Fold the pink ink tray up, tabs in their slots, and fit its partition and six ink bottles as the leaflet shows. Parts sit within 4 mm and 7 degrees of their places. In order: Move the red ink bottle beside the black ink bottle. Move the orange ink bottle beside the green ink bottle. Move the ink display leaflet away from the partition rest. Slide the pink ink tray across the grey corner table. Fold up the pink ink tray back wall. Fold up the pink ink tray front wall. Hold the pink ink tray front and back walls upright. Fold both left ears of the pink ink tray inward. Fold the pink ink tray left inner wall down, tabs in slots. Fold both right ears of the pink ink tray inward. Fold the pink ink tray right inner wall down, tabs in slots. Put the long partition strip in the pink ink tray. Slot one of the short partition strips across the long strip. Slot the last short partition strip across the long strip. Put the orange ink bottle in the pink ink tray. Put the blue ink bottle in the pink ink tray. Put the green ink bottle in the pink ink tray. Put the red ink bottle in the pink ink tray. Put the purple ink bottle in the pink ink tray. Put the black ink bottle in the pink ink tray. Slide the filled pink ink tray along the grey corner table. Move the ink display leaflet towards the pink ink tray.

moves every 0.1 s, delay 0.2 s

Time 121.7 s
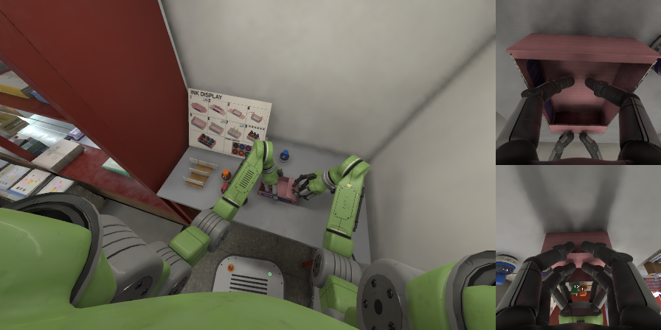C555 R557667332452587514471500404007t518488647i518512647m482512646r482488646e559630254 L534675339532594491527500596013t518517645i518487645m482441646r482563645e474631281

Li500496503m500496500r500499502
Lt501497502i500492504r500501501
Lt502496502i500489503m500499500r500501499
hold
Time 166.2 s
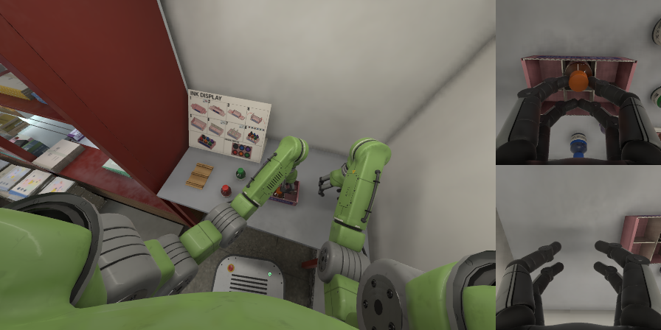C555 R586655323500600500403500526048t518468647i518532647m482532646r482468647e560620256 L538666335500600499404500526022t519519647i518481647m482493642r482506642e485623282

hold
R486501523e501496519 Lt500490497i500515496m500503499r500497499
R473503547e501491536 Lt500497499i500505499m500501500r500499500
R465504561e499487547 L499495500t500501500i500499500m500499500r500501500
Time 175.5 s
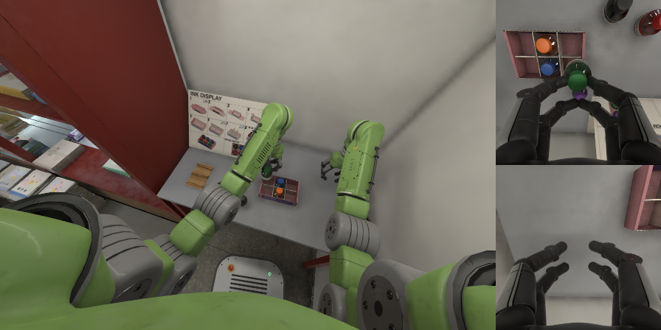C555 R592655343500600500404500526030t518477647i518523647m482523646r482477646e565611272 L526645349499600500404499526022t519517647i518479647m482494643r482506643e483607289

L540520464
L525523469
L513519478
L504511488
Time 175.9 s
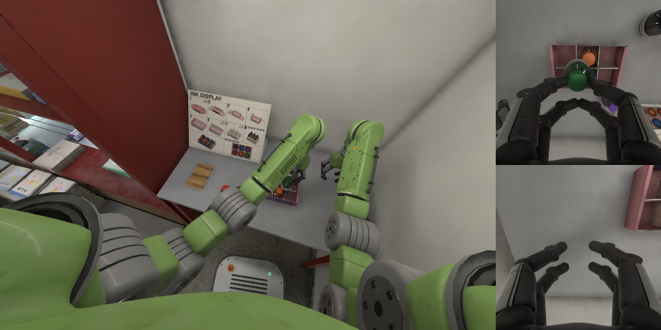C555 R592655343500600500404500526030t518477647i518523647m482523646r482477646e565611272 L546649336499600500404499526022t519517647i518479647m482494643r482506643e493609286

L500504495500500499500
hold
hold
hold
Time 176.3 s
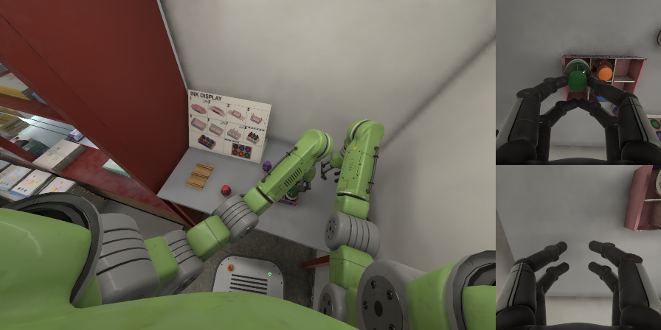C555 R592655343500600500404500526030t518477647i518523647m482523646r482477646e565611272 L550654331500600500404500526022t519517647i518479647m482494643r482506643e494614283

hold
L498499500
R498499500 L497499500
hold
hold
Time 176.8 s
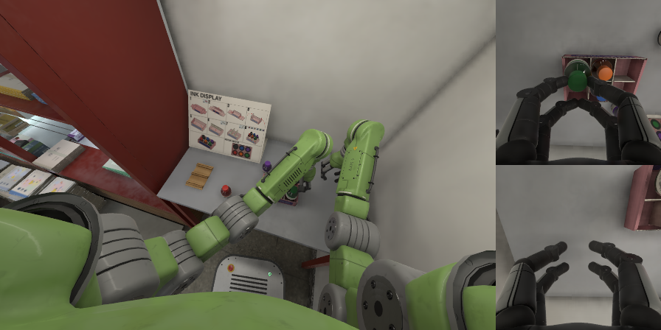C555 R592655343500600500404500526030t518477647i518523647m482523646r482477646e565611272 L550654331500600500404500526022t519517647i518479647m482494643r482506643e493614283

hold
Rt500497500i500503500m500503500r500497500 L501502500
Rt500492500i500508500m500508500r500491500 L502506501
Rt500492500i500508500m500508500 L501510501
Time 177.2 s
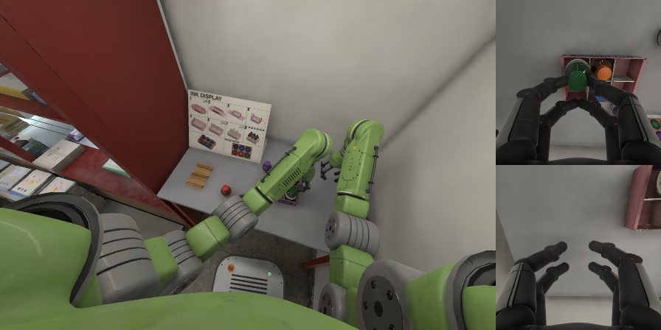C555 R591655343500600500404500526030t518477647i518523647m482523646r482477646e565611273 L550654331500600500404500526022t519517647i518479647m482494643r482506643e493614283

Ri500506500 L499513500
Rm500503500 L499519499
L499522499
L499519499e500515500
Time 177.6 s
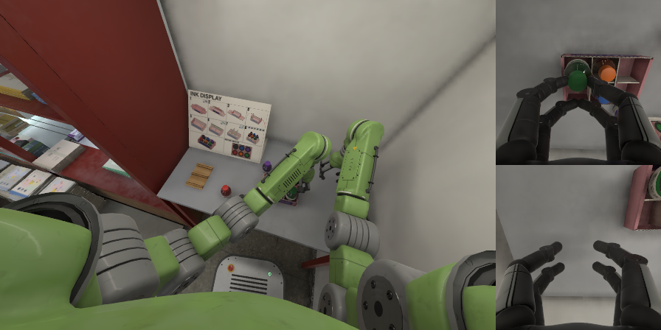C555 R591655343500600500404500526046t518469647i518531647m482531647r482469646e565611273 L550658332500600500404500526022t519517647i518479647m482494643r482506643e493616283

L499511499e500511500
L498505499e500506501
Le501500500
hold
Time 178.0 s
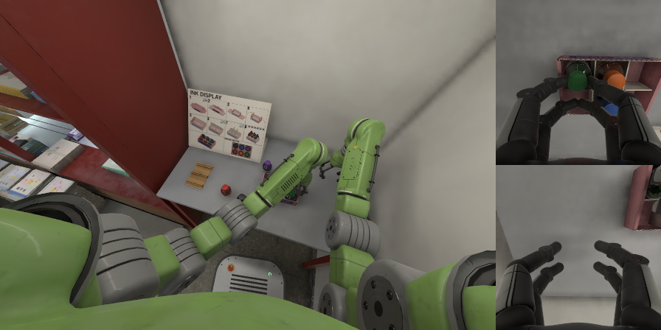C555 R591653343500600500404500526047t518468647i518531647m482532647r482468646e565610273 L550664331500600500404500526022t519517647i518479647m482494643r482506643e493620283

hold
L499500499t500493498i500510497m500502499r500498499
Lt500499500i500501500m500501500r500499500
Lt500501500i500499500m500499500r500501500
Lt500502500i500498500m500498500r500502500
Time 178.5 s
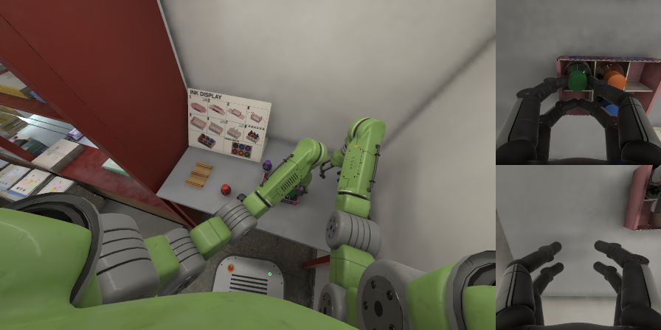C555 R591653343500600500404500526047t518468647i518532647m482532647r482468646e565610273 L550664332500600500404500526022t519517647i518479647m482494643r482507643e493620283

Li500498500m500498500r500503500
Lt500503500i500498500m500497500r500503500
Lt500505500i500496500m500490502r500510502
Lt500503500i500498500m500488503r500511503
Lt500502499i500500499m500489503r500511503
Lt500500499i500502499m500493502r500507502
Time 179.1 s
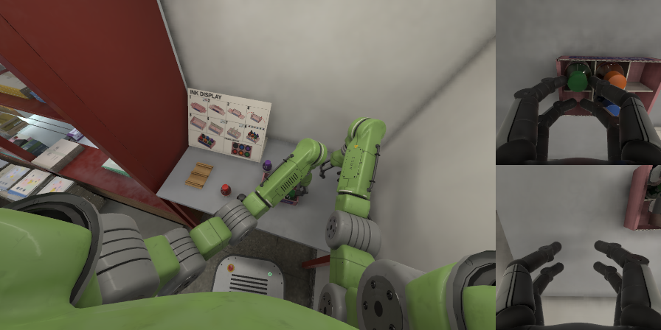C555 R591653343500600500404500526047t518468647i518532647m482532647r482468646e565610273 L550665331500600500404500526031t519522647i518475647m482489643r482511643e493620283

Lm500496501r500504501
Li500501500
L499496500m500498500r500502500
L499491500r500501500
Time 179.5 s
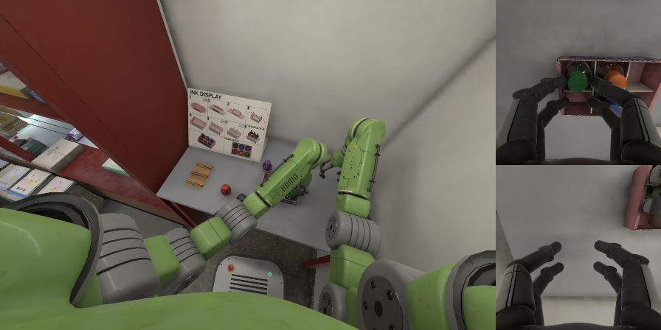C555 R591653343500600500404500526047t518468647i518532647m482532647r482468646e565610273 L550665331500600500404500526032t519524646i518476646m482478646r482522646e493620283

R498497505 L499483499
R498494517 L499475498
R491489530 L494465503
R479484539 L487455512
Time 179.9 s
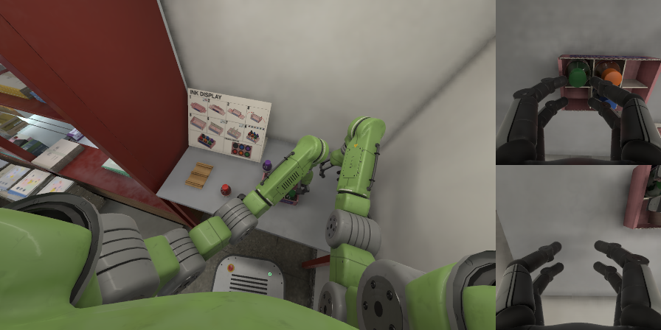C555 R591652345500600500404500526047t518468647i518532647m482532647r482468646e565609274 L550660332500600500403500526031t519524646i518476647m482477646r482523646e493618283

R463483535 L477453524
R449484523 L467458536
R441488508 L459466543
R438491497 L455470545
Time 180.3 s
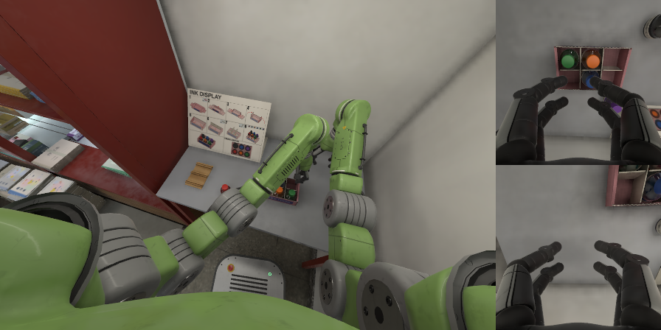C555 R581647358500600499404500526047t518468647i518532647m482532647r482468646e564604285 L544643338500600500404500526031t519524646i518476647m482477646r482523646e492608286

R439495490 L452475544
R440497486 L450478542
R441500484 L446483539
R440501483 L442486535
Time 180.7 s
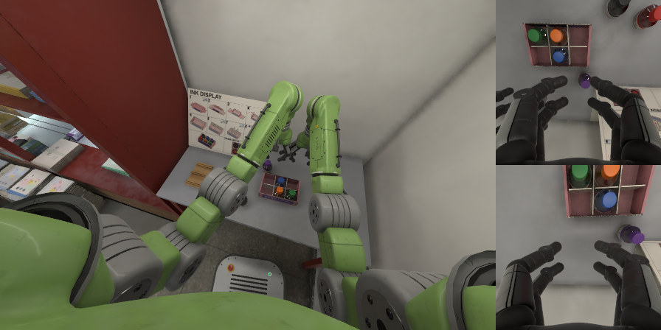C555 R557644357501600500404501526047t518468647i518532647m482532647r482468646e555604284 L526632357500600500404500526031t519524646i518476647m482477646r482523646e487597295

R440502481 L438491528
R441503480 L435495522
R442505480 L433501513
R442507480 L432505504
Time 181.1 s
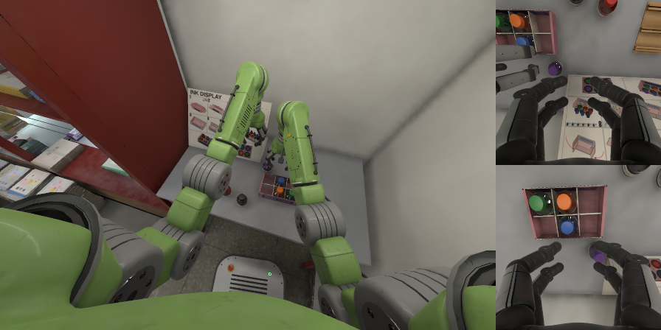C555 R532645350501600500404501527047t518468647i518532647m482532647r482468646e546607279 L502627370501600500404501526031t519524646i518476647m482477646r482523646e477591302

R442509481 L433510495
R442510482 L435514487
R443512484 L438518479e474506474
R444515486e486507502 L440521473e477512470
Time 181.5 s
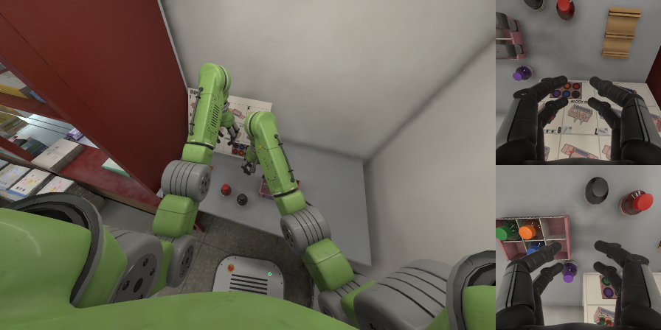C555 R509648343501600500404501526047t518468647i518532647m482532647r482468646e538611276 L474630371501600500404501526031t519524646i518476647m482477646r482523646e464593300

R446517490e478493500 L444523467e480521470
R449520495 L448525463
R462515499501500502500 L462520469
R482509500e493504503 L481511483e495514489
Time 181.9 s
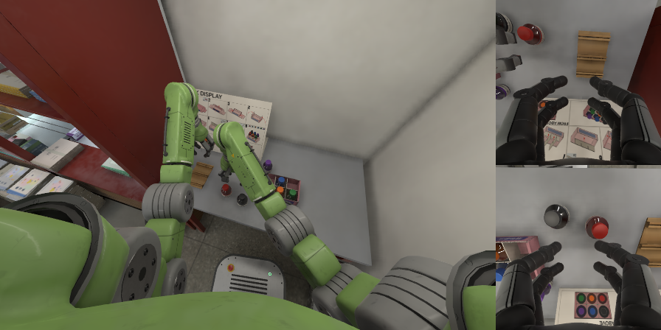C555 R486655338501600499404502526047t518468647i518532647m482532647r482468646e529612276 L450638360501600501404501526031t519524646i518476647m482477646r482523646e454599288

Re499502501 Le499507500
hold
hold
R502510499t500506500i500494500m500495500r500505500 Lt500506500i500494500m500494500r500506500
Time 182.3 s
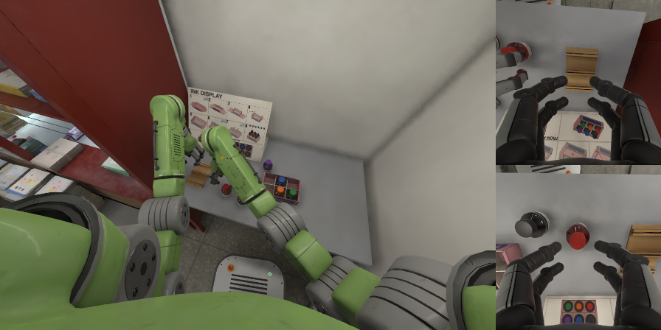C555 R479657338500600500404500526047t518468647i518532647m482532647r482468646e524611277 L443642354500600500404500526031t519524646i518476647m482477646r482523646e452604282

R501519499t500512500i500488500m500489500r500511500 Lt500509500i500492500m500491500r500509500
R501518499t500512500i500487500m500488500r500512500
R501509500t500512500i500487500m500488500r500512500 Lt500504500
Rt500506500i500494500m500495500r500506500
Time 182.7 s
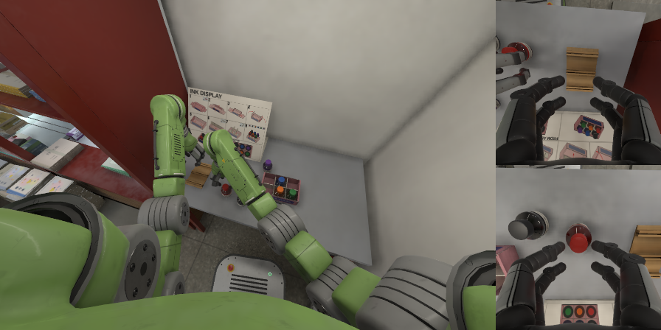C555 R479662338500600500404500526032t518476647i518525647m482526647r482474646e524614277 L443642354500600500404500526043t519530647i518471647m482471646r482529646e452604282

Rt500500499i500499499m500495500r500505500
Rt500504498i500494498m500498499r500502499
Rt500509497i500487495m500492497r500507497
Rt500513496i500481494m500487495r500513495
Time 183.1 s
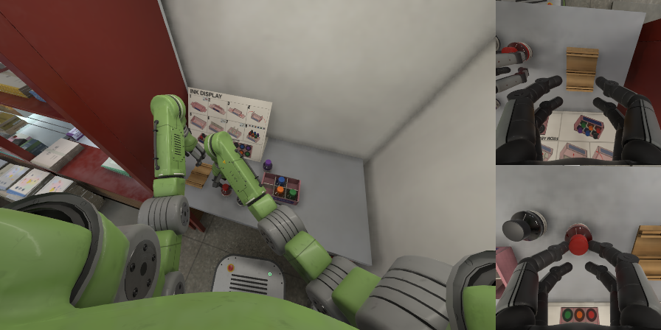C555 R479664338500600500404500526025t518480647i518521648m482517647r482483646e524615277 L443642354500600500404500526048t519532646i518468647m482468646r482532646e451604282

Rt500514495i500479492m500486494r500514494
Rm500490496r500509496
R501499499m500495498r500504498
R501496499
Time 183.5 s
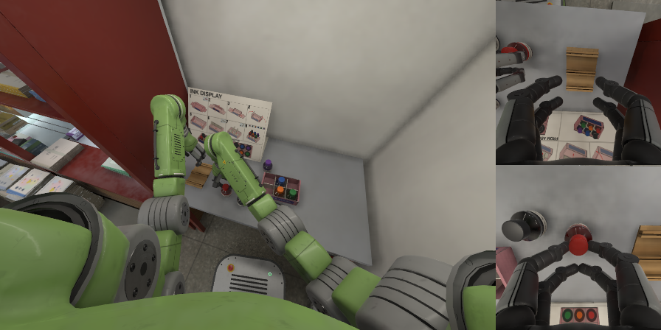C555 R479664338500600500404500526022t518482647i518520647m482506642r482494642e524615277 L443642354500600500404500526048t519532646i518468647m482468646r482532646e452604282

R501490499
R501477499
R505467499
R524467500
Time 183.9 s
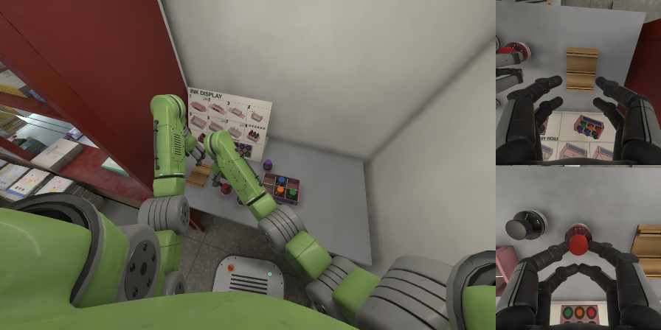C555 R479661338500600500404500526022t518482647i518520647m482506642r482493642e524614277 L443642354500600500404500526048t519532646i518468647m482468646r482532646e452604282

R546476500
R560484500500499500500
R564490500
R565496500
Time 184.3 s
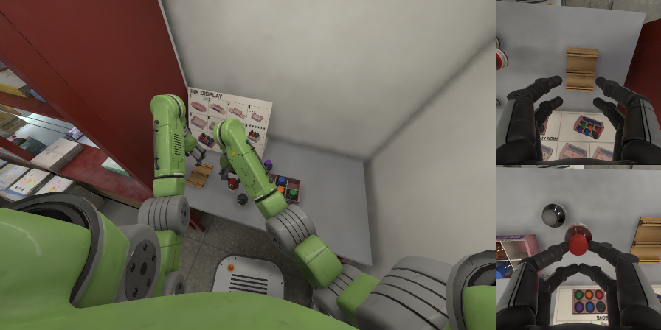C555 R491650339499600501404499526022t518482647i518520647m482506642r482493642e529610276 L443642354500600500404500526048t519532646i518468647m482468646r482532646e452604282

R564501499
R558506498
R548508497
R529506497e510499494
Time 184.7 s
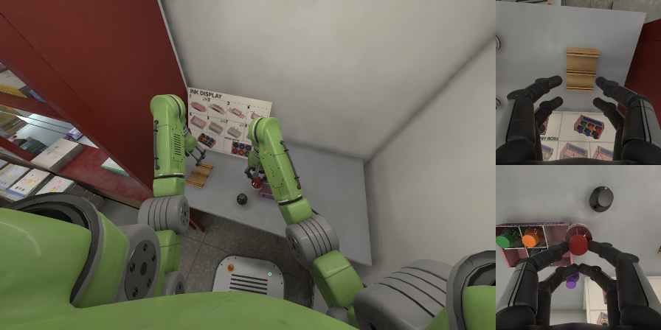C555 R516649339498600501403498526022t518482647i518520647m482506642r482493642e541610270 L442642354500600500404500526048t519532646i518468647m482468646r482532646e451604282

R512503498
R502500499
hold
hold
